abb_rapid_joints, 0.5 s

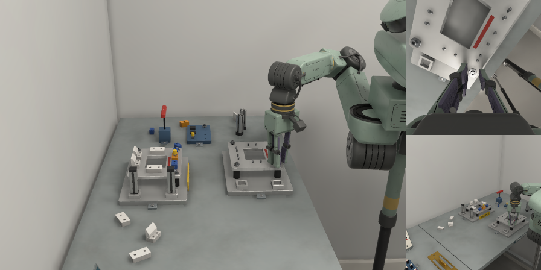R joints 91 109 -56 142 -52 94 -69, 461 -45 75, 0 -1 -100, -79 -61 0, 24. Torso joints 569. Base. Camera 537 1150 669, 11 -91 -40, -99 -12 -1
MoveAbsJ [90.7,109.3,-55.8,141.9,-51.7,94.2,-69.2], vmax, fine, tool0;
g_MoveTo 24.0;
Set_torso [568.7];
Set_base [0.0,0.0,0.0];

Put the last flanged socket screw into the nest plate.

MoveAbsJ [90.7,109.6,-54.4,140.6,-50.4,95.4,-69.6], vmax, fine, tool0;
Set_base [-0.2,-0.2,0.0];
